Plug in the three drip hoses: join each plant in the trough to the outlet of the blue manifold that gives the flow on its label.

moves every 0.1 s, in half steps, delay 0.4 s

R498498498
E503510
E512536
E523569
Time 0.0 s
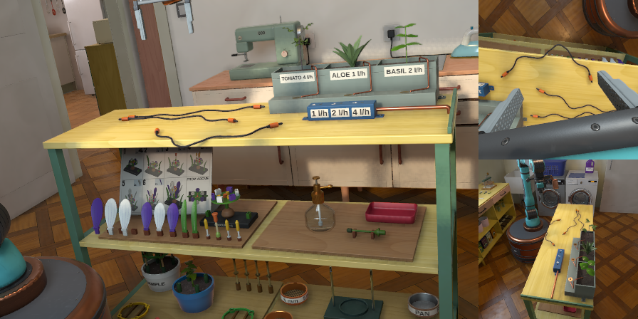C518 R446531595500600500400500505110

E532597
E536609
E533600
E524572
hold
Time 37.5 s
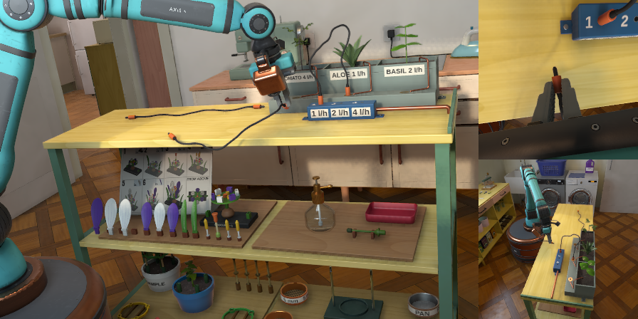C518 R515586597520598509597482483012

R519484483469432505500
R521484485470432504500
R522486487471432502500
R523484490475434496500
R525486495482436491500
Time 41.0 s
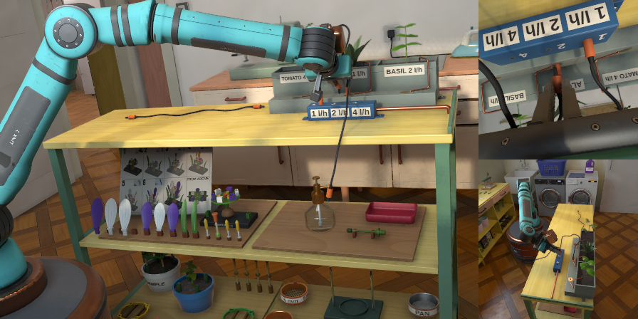C518 R553578607533553579408501538012

hold
hold
hold
hold
hold
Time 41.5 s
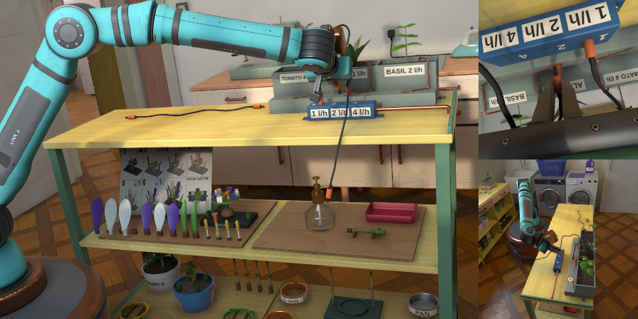C518 R553578607533552578408500539012

hold
hold
hold
hold
hold
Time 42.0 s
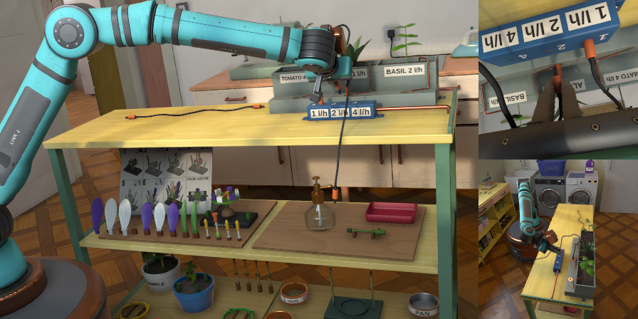C518 R553578607533553578408500539012

hold
hold
R498500496
R497506493502500499500
R498516490
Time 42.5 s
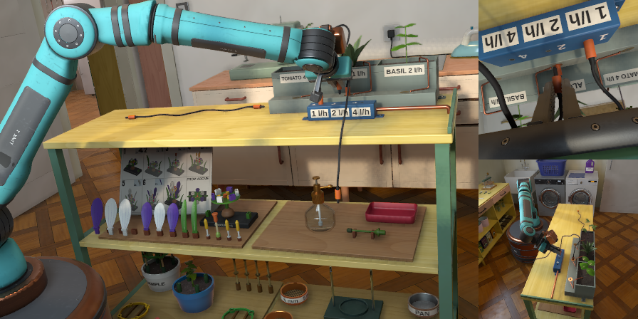C518 R553578607533553578408500539012

R499522487
R500520489502500499500
R499514492
hold
hold
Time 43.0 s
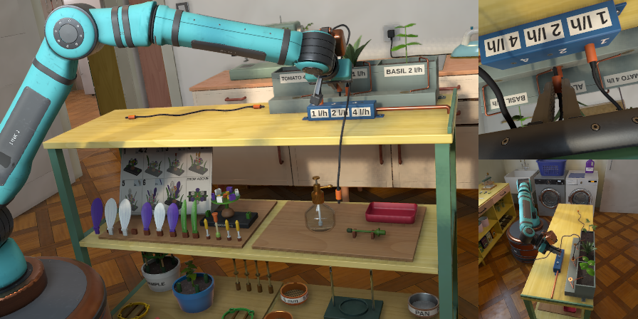C518 R553580606533552579408500539012

hold
hold
hold
hold
R498498501
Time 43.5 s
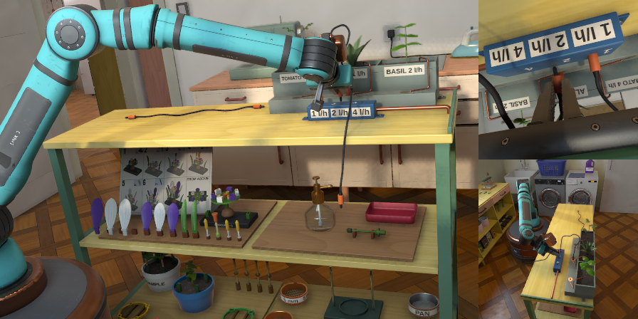C518 R553583605533551579408500539012

R498502501
R498506501
R498512501
R498514501498498501500
R498512501
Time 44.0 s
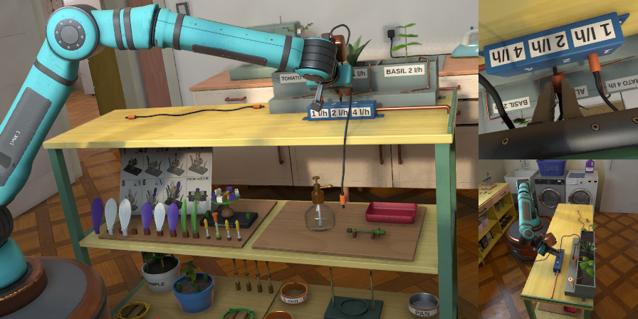C518 R553583606533551579408500539012

R498508501496500502500
hold
R500504500498500501500
hold
hold
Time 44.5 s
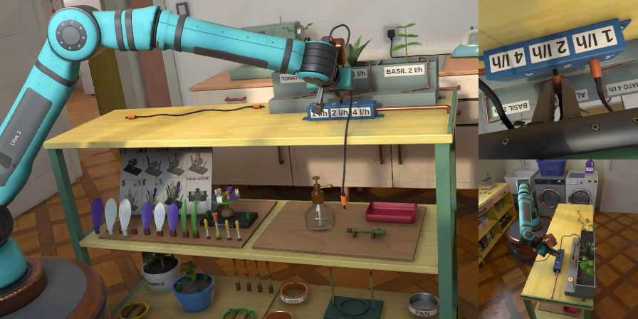C518 R553585606533552579408501538012

R498510501498500501500
R499516503496500502500
R499524503
R500528504494500502500
R500532504
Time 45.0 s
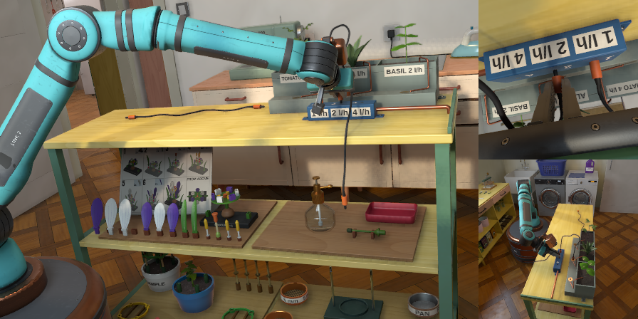C518 R553585606533552579408500538012

R500536504493500505500
hold
hold
hold
hold
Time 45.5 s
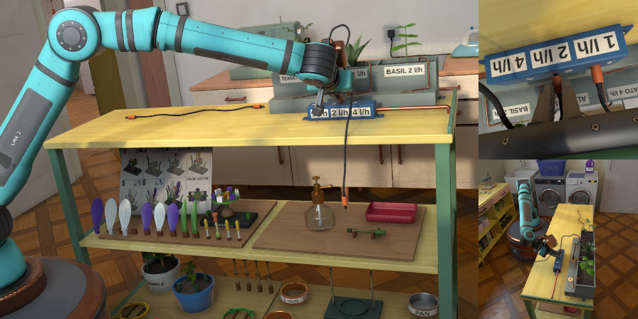C518 R553587606533553578408501539012

hold
R500526506
R500524504
R500518504496500502500
R499510503498500501500
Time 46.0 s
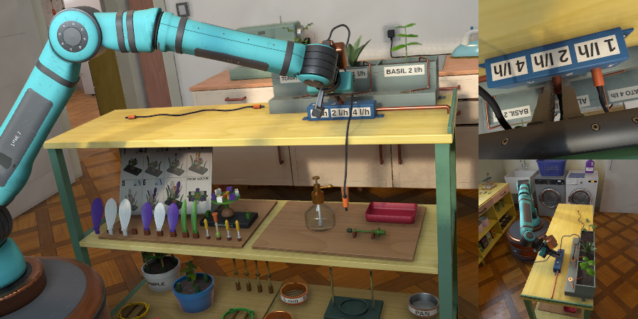C518 R553588606533554578408501539012

R498500501500500500500
R497494499
R497494499502500499500
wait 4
R497492499500500500512
hold
hold
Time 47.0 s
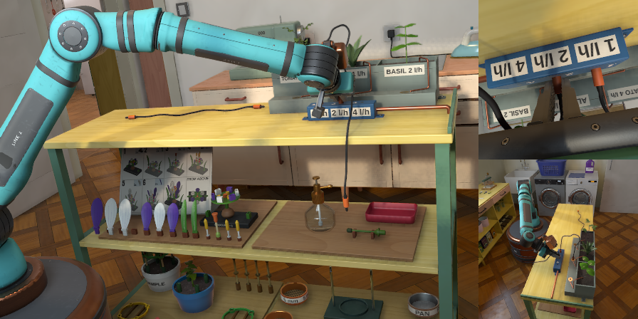C518 R553588606533553578408500538012

hold
R498496494
R493492488
R488484477500500500508
R472470468496504502500
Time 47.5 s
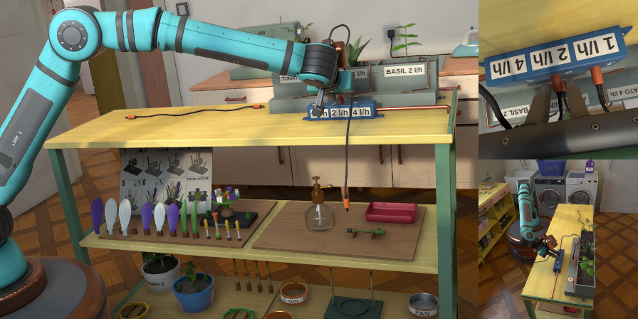C518 R553587606533553578408500538024

R452456463490510506500
R430440468480516510500
R411428476474522516500
R399422481469526519500
R392420485466530522500
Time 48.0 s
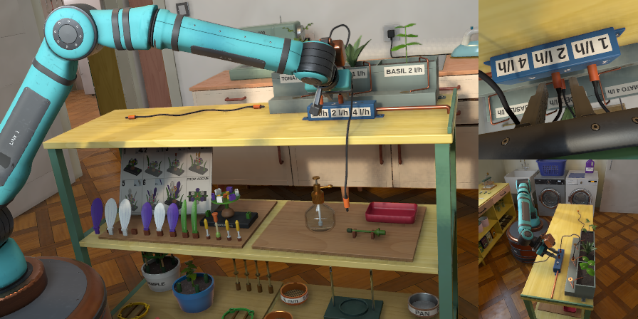C518 R551585602533554577408500539032

R389418486464532522500
R386416485462532523500
R401426485467528520500
R424444489476522515500
R457466491485514510500
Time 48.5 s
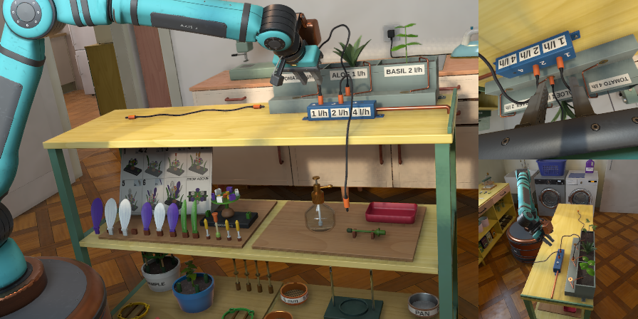C518 R532571598537571560416498554032

hold
R490492498497502503500
hold
hold
hold
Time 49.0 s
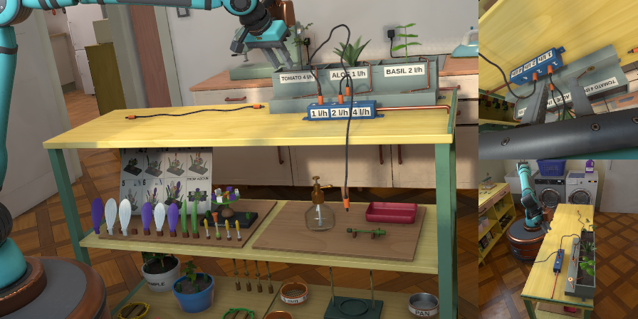C518 R517560596536584540426500567032

R499500493
R502504485501498499500
R507516464504496496500
R513530440509494495500
R519544416512490492500
R522552398515490490500
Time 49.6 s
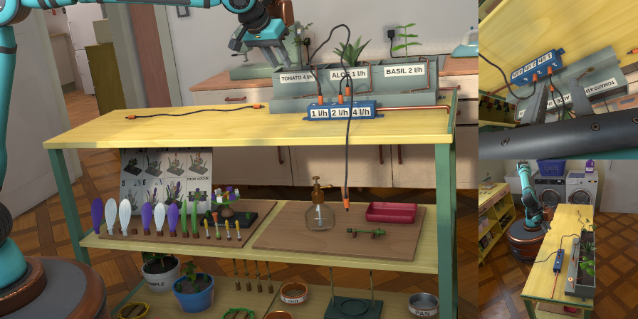C518 R516559596536585539426500567032

R526558389517488489500
R527558385515488487500
R526562382516488488500
R527564381516488488500
R527564378516488488500
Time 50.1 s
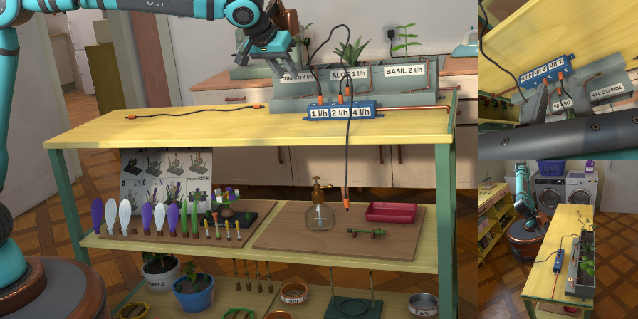C518 R519566584537581545423499564032

R529566379516488488500
R528570389516488489500
R527574400514488488500
R526580422512490490500
R524586443511492491500
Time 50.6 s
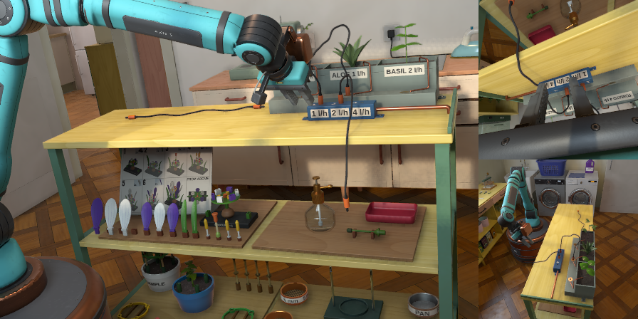C518 R525579561539572557418499557032

R523592461510494494500
R522594471509494495500
R519590477509494495500
R518580483507494496500
R512556489
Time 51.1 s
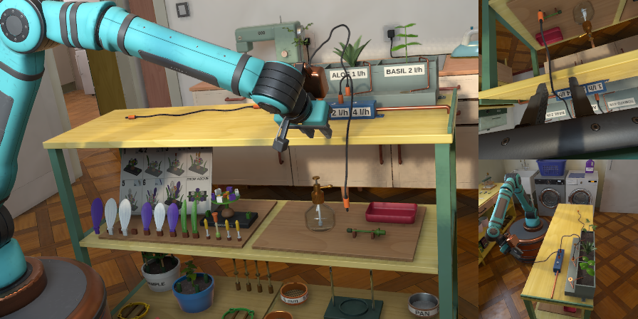C518 R530594542539563567413500550032

R508534494504498498500
hold
hold
hold
hold
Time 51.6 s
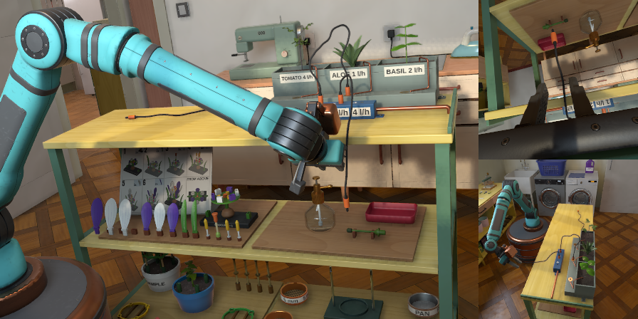C518 R535612537538558572412500547032

hold
hold
R499498503
hold
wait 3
R498502501
